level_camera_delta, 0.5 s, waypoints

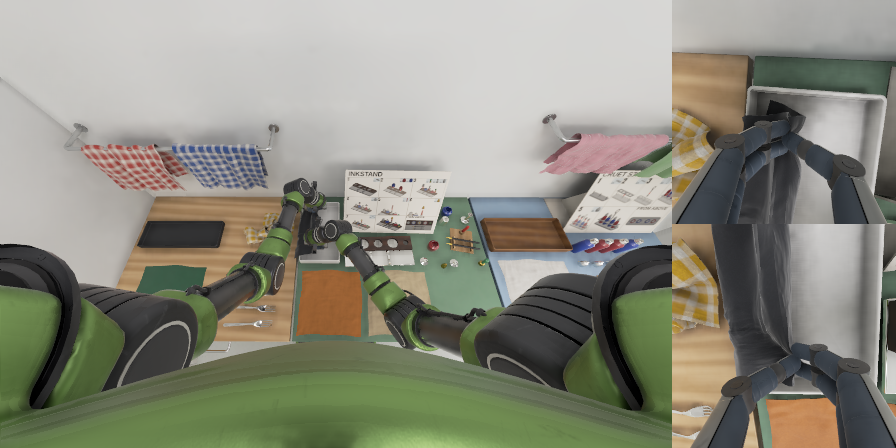R -92 890 358, -13 98 15, 99 13 -1, 0, tips 0 8 139, 12 16 145, -12 17 145. L -99 891 538, -13 96 25, 99 13 -1, 0, tips 0 7 141, 12 -3 144, -12 -2 144. Base. Head 0 63. Camera 959, 0 89 46, 100 0 0

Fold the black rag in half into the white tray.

R525517500501500506500t500515489i500483493m500482493 L522518500501500506500t500481489i500516491m500514492 B500500500
